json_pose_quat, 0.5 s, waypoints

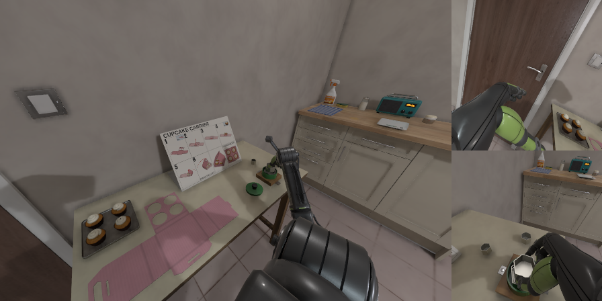R 293 -724 84, 50 -9 -86, -18 -98 -1, 24, tips 14 20 124, 15 74 125, 6 45 63, -10 43 56, -22 42 51. L 387 314 246, 46 -75 -46, -88 -44 -16, 96, tips 15 12 123, 21 -106 124, 4 -106 125, -13 -107 122, -28 -104 102. Base. Head -51 31. Camera 76 -71 562, 54 -67 -51, -78 -63 0
{"right": {"position": [0.293, -0.724, 0.084], "rotation": [0.020, 0.960, -0.087, 0.264], "gripper": 0.024, "thumb": [0.014, 0.020, 0.124], "index": [0.015, 0.074, 0.125], "middle": [0.006, 0.045, 0.063], "ring": [-0.010, 0.043, 0.056], "little": [-0.022, 0.042, 0.051]}, "left": {"position": [0.387, 0.314, 0.246], "rotation": [0.211, 0.707, -0.483, 0.472], "gripper": 0.096, "thumb": [0.015, 0.012, 0.123], "index": [0.021, -0.106, 0.124], "middle": [0.004, -0.106, 0.125], "ring": [-0.013, -0.107, 0.122], "little": [-0.028, -0.104, 0.102]}, "base": [0.000, 0.000, 0.000], "head": [-0.893, 0.538]}

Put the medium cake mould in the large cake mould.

{"right": {"position": [0.293, -0.724, 0.069], "rotation": [0.020, 0.960, -0.088, 0.265], "gripper": 0.008, "thumb": [0.015, 0.035, 0.121], "index": [0.016, 0.059, 0.122]}, "left": {"rotation": [0.212, 0.707, -0.482, 0.472]}, "head": [-0.891, 0.539]}
